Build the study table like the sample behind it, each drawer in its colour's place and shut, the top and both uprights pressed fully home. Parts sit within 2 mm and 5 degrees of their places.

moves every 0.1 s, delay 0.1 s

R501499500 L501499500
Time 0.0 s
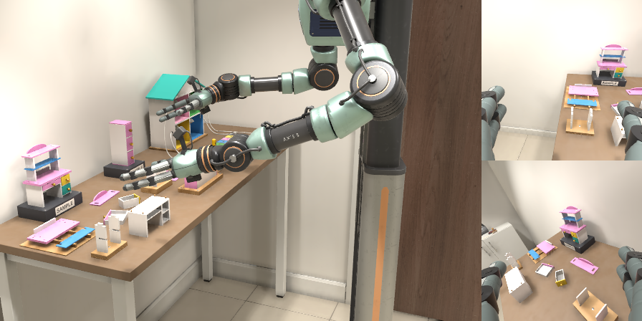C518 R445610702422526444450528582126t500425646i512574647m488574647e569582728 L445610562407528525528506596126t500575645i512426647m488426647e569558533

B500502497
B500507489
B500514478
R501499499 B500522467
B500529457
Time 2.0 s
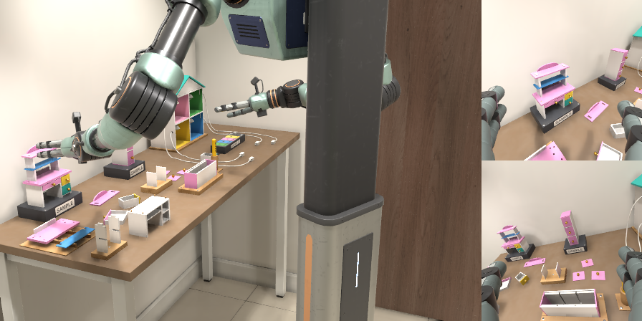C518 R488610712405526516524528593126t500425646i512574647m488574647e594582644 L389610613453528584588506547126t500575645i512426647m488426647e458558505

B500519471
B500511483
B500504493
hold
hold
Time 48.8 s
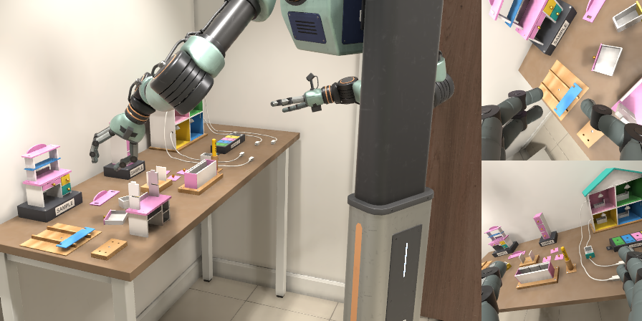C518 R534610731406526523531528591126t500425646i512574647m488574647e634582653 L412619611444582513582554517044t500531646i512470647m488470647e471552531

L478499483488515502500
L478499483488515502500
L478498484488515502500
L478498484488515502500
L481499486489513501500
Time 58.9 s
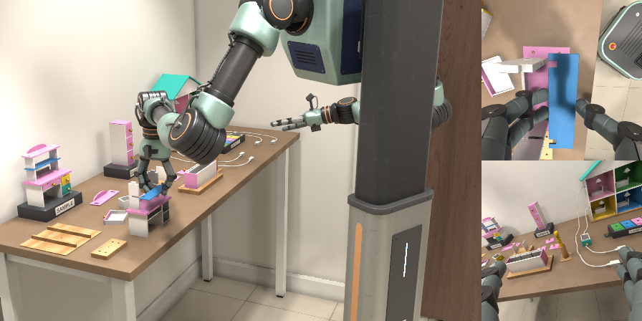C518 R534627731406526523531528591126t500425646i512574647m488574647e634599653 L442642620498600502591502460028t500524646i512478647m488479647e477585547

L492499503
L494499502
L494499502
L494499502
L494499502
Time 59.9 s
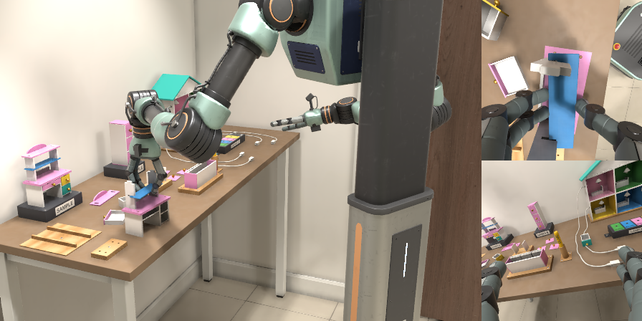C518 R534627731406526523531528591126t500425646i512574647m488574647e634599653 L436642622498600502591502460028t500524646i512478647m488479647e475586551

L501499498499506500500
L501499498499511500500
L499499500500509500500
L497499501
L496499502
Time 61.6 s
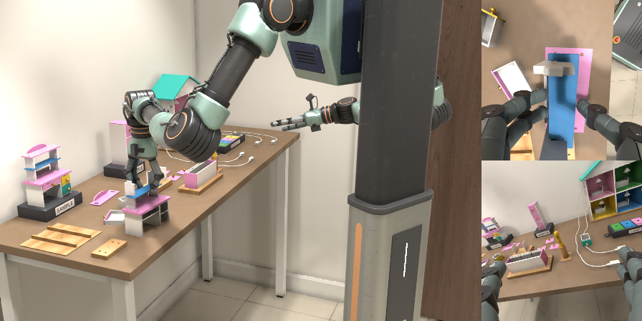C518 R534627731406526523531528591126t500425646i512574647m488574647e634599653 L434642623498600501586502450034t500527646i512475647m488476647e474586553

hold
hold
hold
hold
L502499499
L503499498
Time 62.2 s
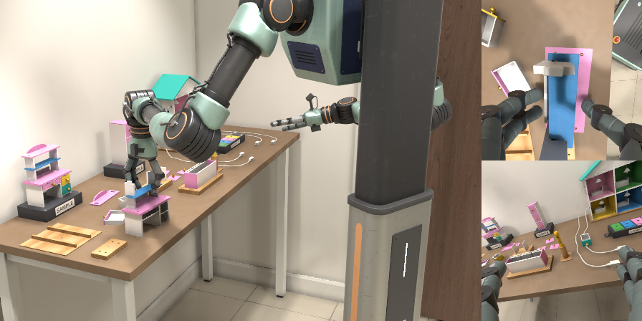C518 R534627731406526523531528591126t500425646i512574647m488574647e634599653 L434642623498600501586502450045t500532646i512470647m488470647e474586553

L504499498
L504499498
hold
hold
hold
L495499500499499499500
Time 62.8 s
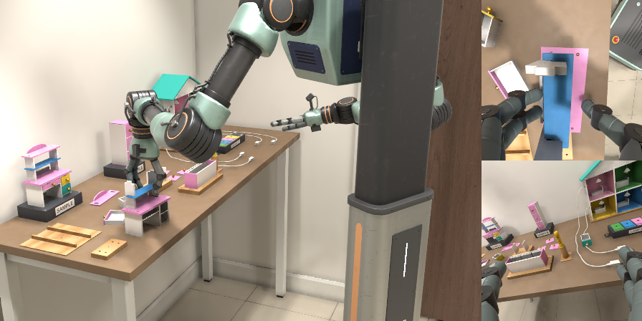C518 R534627731406526523531528591126t500425646i512574647m488574647e634599653 L435642622498600501586502450045t500532646i512470647m488470647e475586552

L489500500499498498500
L489500501
L493500501
L496499502
L497499501
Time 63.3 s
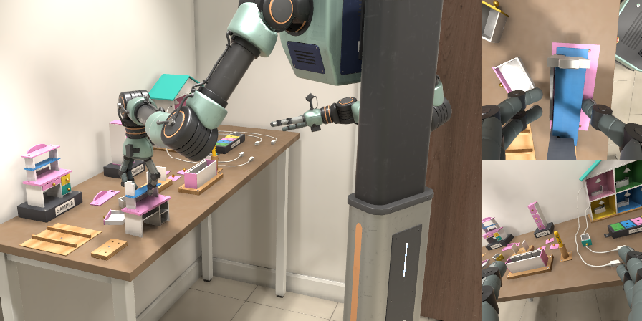C518 R534627731406526523531528591126t500425646i512574647m488574647e634599653 L431642623500600500587500451045t500532646i512470647m488470647e473585555

L501499500
L504499498
hold
hold
hold
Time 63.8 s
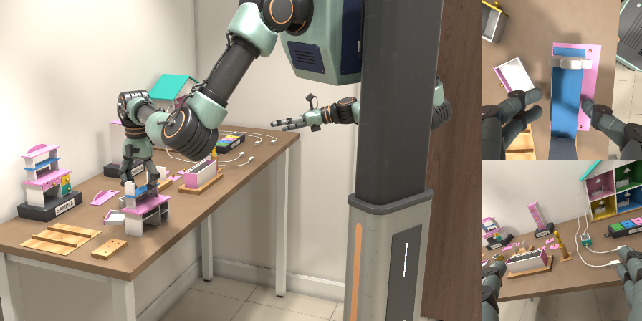C518 R534627731406526523531528591126t500425646i512574647m488574647e634599653 L431642623500600500587500451045t500532646i512470647m488470647e473585555

L500486500t500507500i500492500m500492500
L497474501500502500500t500516500i500483500m500484500
L486475505500507500500t500521500i500478500m500478500
L475483510500513500500
L468490514500517500500
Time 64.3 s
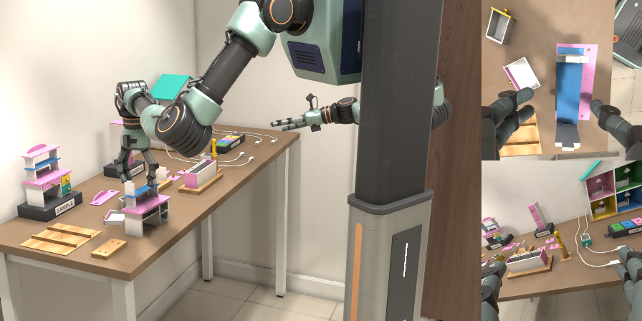C518 R534627731406526523531528591126t500425646i512574647m488574647e634599653 L429635624500600501585500448073t500546646i512456647m488456647e469583555

L464492516500519500500
L465493515500518500500
L465492514500518501500
L465493514500519501500
L465495515500519501500
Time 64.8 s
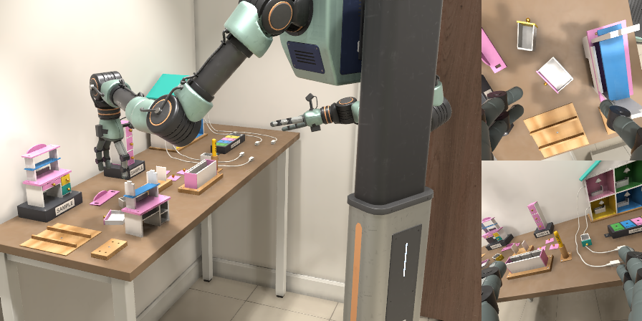C518 R534627731406526523531528591126t500425646i512574647m488574647e634599653 L411631632501600500565500424090t500554646i512447647m488447647e462582572

L472501513500518501500
L480507510500519501500
L493516504500519501500
L504524499500519501500
L512530494500518501500
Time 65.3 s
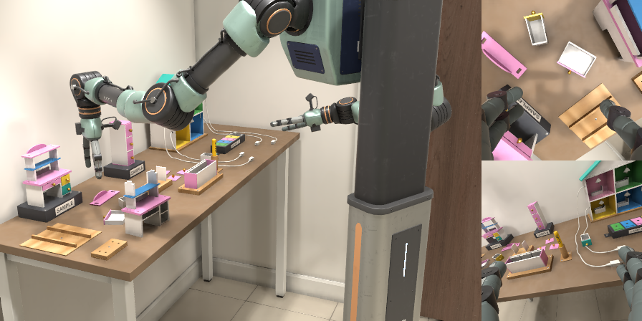C518 R534627731406526523531528591126t500425646i512574647m488574647e634599653 L398634638501600500536500407090t500554646i512447647m488447647e458578586

L516531492500518501500
L517531493501517500500
L517530494500516500500
L513524495500513500500
L510516496500509500500
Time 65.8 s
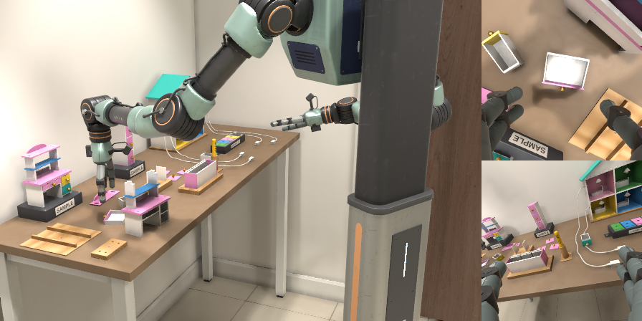C518 R534627731406526523531528591126t500425646i512574647m488574647e634599653 L405650635500600500505500400090t500554646i512447647m488447647e465584583

L506508497500505500500
hold
hold
hold
L501508501
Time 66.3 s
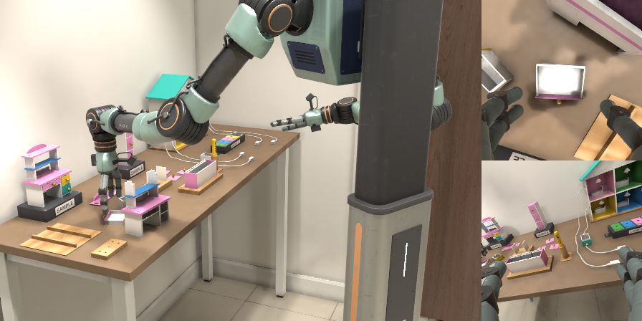C518 R534627731406526523531528591126t500425646i512574647m488574647e634599653 L407655634500600500496500400090t500554646i512447647m488447647e467585582

L500517501501500501500
L500521501
L500520500
L501517500
L501512499500500500500
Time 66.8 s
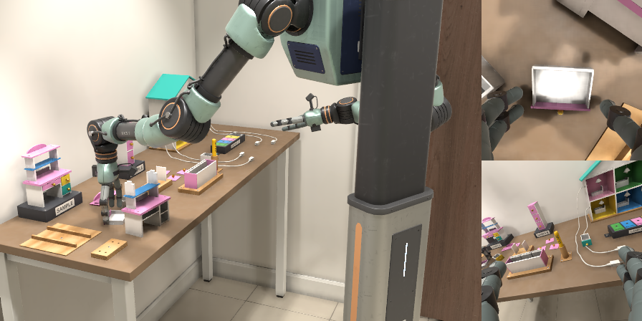C518 R534627731406526523531528591126t500425646i512574647m488574647e634599653 L407664634500600500496500400090t500554646i512447647m488447647e467586585

L501505499
hold
hold
Lt500494500i500503500m500503500
Lt500493500i500504500m500504500
Li500504500
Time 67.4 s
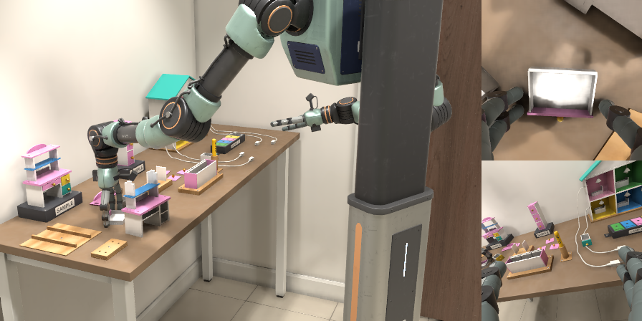C518 R534627731406526523531528591126t500425646i512574647m488574647e634599653 L407667634500600500496500400086t500551646i512448647m488448647e467586587

Lt500498500i500504500m500504500
Li500504500m500504500
Li500505500m500504500
Lt500499500i500505500m500504500
Lt500497500i500505500m500504500
Li500505500m500504500
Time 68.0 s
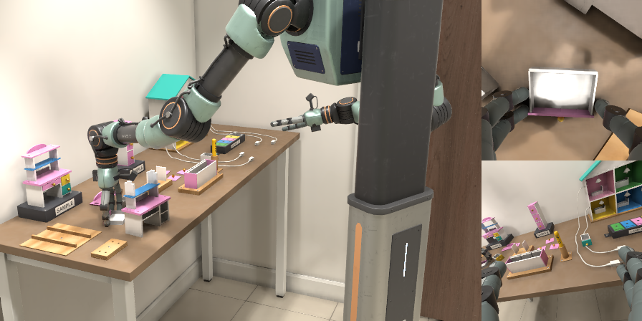C518 R534627731406526523531528591126t500425646i512574647m488574647e634599653 L407667634500600500496500400076t500548646i512455647m488454647e468586587

Lt500497500i500505500m500504500
Lt500502500i500505500m500504500
Lt500498500i500501500m500501500
Lt500492499i500504499m500504499
Lt500486499i500507499m500507499
Li500508499m500508499
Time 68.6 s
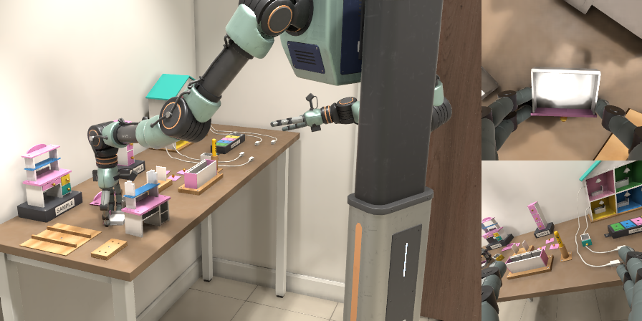C518 R534627731406526523531528591126t500425646i512574647m488574647e634599653 L407667634500600500496500400071t500546646i512459647m488457647e468586587

Lt500486499i500511499m500511499
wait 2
L502489499500498500500
L503478498501495501500
L504471497502490501500
L507470496502485501500
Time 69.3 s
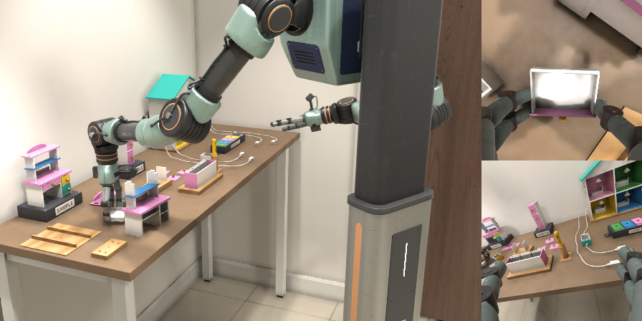C518 R534627731406526523531528591126t500425646i512574647m488574647e634599653 L407663634499600501499501400069t500545646i512459647m488458646e468586584

L508467496503482501500
L508466496503481501500
L507467496503481501500
L508466497503480501500
L508466497503480501500
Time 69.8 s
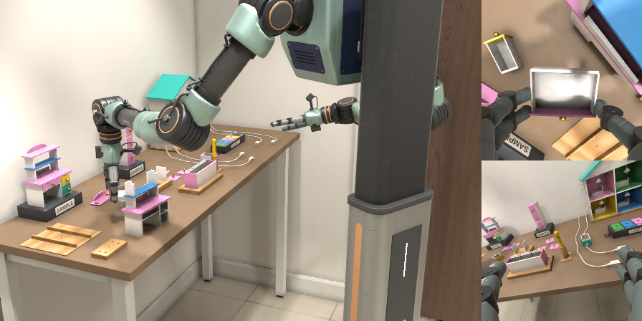C518 R534627731406526523531528591126t500425646i512574647m488574647e634599653 L411646632496600505529506405069t500545646i512459647m488458646e467586571

L508467496503481500500
L508467495504481500500
L508467496504481500500
L508466496504480500500
L507466496504480500500
